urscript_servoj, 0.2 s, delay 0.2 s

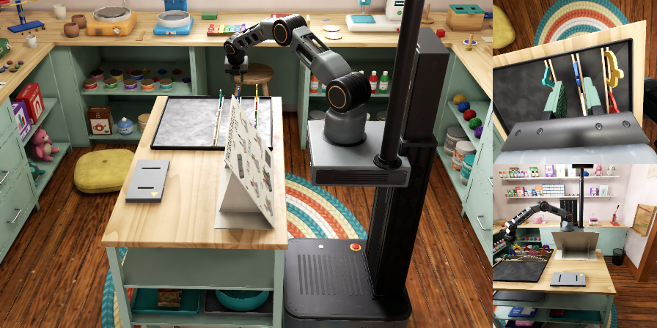R joints 48 58 63 -20 46 -124, 456 -506 923, -1 -35 -94, -100 3 0, 30. Torso joints 536. Base. Camera 337 1575 1879, 3 -83 -56, -100 -3 -1
servoj([0.8335, 1.0100, 1.0948, -0.3503, 0.8028, -2.1633])
rq_move(174)
set_torso([0.536])
set_base([0.000, 0.000, 0.0000])

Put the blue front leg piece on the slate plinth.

servoj([0.8440, 1.0616, 1.0248, -0.3447, 0.7921, -2.2023])
set_base([0.000, 0.000, 0.0004])
